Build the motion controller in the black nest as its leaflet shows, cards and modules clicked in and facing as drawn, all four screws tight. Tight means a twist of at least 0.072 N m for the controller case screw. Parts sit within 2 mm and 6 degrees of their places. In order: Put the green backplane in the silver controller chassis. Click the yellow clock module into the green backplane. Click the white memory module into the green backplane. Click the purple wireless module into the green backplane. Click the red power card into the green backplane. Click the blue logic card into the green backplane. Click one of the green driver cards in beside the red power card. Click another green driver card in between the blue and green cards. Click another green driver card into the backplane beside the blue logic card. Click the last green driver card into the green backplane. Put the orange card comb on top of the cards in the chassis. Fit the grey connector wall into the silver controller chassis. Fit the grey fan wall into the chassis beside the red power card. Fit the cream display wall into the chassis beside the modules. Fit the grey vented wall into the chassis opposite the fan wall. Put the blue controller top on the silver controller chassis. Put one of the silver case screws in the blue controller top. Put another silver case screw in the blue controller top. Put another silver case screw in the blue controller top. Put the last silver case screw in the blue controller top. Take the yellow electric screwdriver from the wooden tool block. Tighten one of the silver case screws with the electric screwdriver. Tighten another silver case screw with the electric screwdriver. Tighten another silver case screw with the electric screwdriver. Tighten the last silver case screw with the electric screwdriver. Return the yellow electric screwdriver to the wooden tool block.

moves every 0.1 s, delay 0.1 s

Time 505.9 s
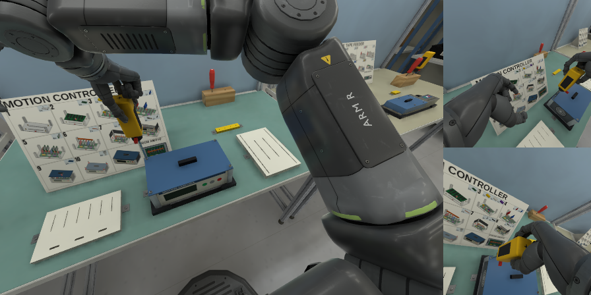C545 R441557340501600501493499600037t509520624i523570625m506573625r490543556l478542551e523512317 L378550323564577503505500400030t515485624i515422626m506456574r490460566l478462559e370541227

R502498501500486500500t517525494i499493499
R501497501500486500500t516527493i499492498m499488496e510500504
R501497500500486500500
R501496500500488500500
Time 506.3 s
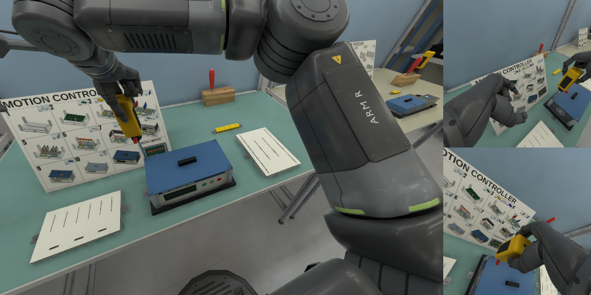C545 R441557340501600501471499596037t518520625i523572625m505572625r490543556l478542551e528512319 L378550322564577503505500400030t515485624i515422626m506456574r490460566l478462559e369541227

R501495500500492501500t508525493i499488497
R501495500500494501500
R501495499501494501500t504524493
R501495499501493500500
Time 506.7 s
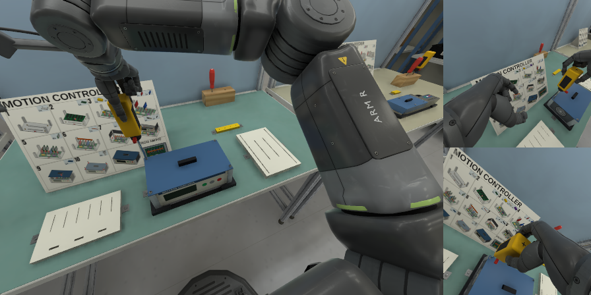C545 R441557340501600501460499592036t522521625i523573625m505571625r490543556l478542551e531514321 L378550322564577503505500400030t515485624i515422626m506456574r490460566l478462559e370541227

R501495499500494500500t500524493m500490496
R501495500500496501500
R502498499t497524493m500491497
R502499499
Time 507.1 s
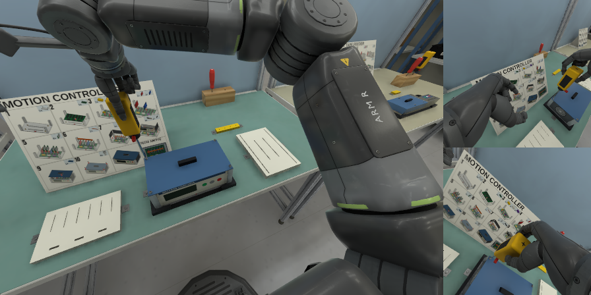C545 R441556340500600501454499589036t522521624i523573625m505571625r490543556l478542551e532514322 L378550322564577503505500400030t515485624i515422626m506456574r490460566l478462559e369541227

Rt497525493
hold
R502495499
R503488500t498524493
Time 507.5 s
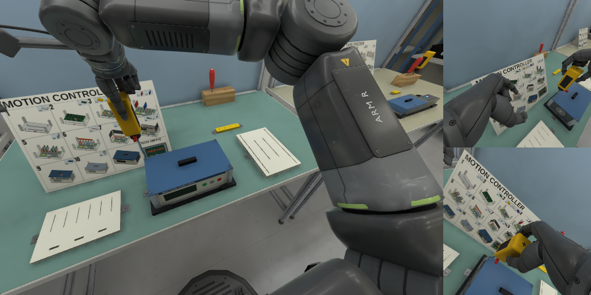C545 R441556340500600501454499589036t519521624i523573625m505572625r490543556l478542551e532514321 L378550322564577503505500400030t515485624i515422626m506456574r490460566l478462559e370541227

R510482502500502500500
R525483508500506500500
R540488515500510500500e528493502
R551494521500513500500t498525493m500488496e537495503
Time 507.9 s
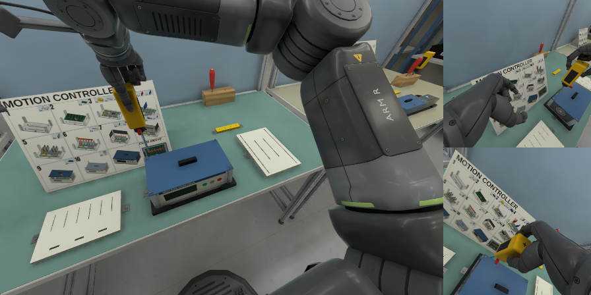C545 R450550344500600501461499592036t518521624i523573625m505572625r490543556l478542551e539512322 L378550322564576503505500400030t515485624i515422626m506456574r490460566l478462559e370541227

R557499523500514500500e541498503
R558502523500515500500e541502503
R558502523500515500500e540504502
R557502523500515500500e539504500
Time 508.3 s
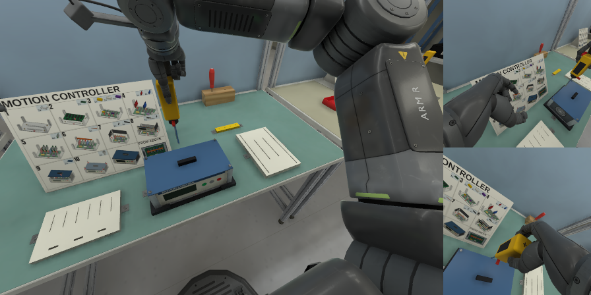C545 R473551353500600501481499598036t516521624i523572625m505573625r490543556l478542551e557512322 L378550322564577503505500400030t515485624i515422626m506456574r490460566l478462559e369541227

R555502521500514499500
R549501519500512499500
R540501515500510500500
R529501511500508500500
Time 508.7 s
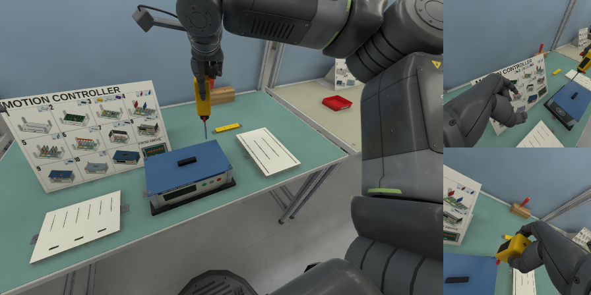C545 R492553361500600501499499600036t515521624i523572625m505573625r490543556l478542551e571515322 L378550322564577503505500400030t515485624i515422626m506456574r490460566l478462559e369541227

R518500507
R508499503500502499500
R503498500
hold
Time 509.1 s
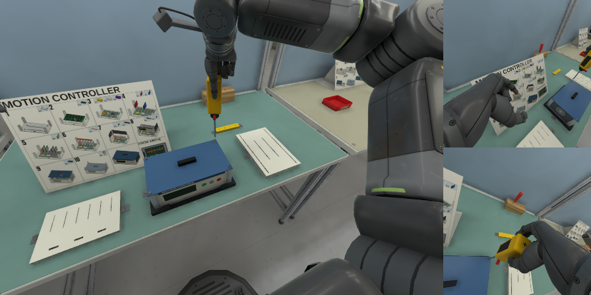C545 R497553363501600501504499600036t515521624i523572625m505573625r490543556l478542551e573516322 L378550322564577503505500400030t515485624i515422626m506456574r490460566l478462559e369541227

hold
R501500498500500501500
R501502497t500524494
hold
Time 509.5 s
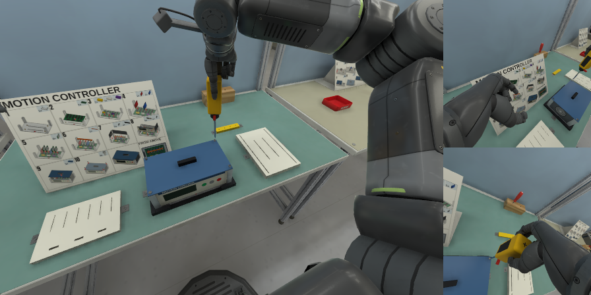C545 R497554363501600501504499600036t515521624i523572625m505573625r490543556l478542551e574516322 L378550322564577503505500400030t515485624i515422626m506456574r490460566l478462559e369541227

hold
hold
R501499500t501525493i500489498m500488496
R501501500500500501500
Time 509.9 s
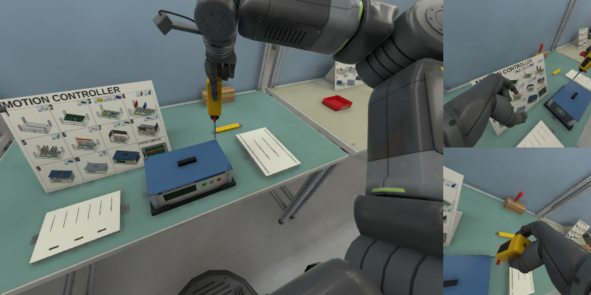C545 R497554363501600501504499600036t514521624i523572625m506573625r490543556l478542551e574516322 L378550322564577503505500400030t515485624i515422626m506456574r490460566l478462559e369541227

hold
R501501499
R501502499t501524494i499490498e500498499
R502504499
